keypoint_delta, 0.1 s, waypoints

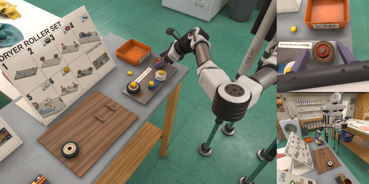R 102 718 845, -62 74 26, 38 -1 93, 74. Base. Camera 763, 0 74 67, 100 -1 0

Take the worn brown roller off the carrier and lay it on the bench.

R500503500513499531487500468 B500499500
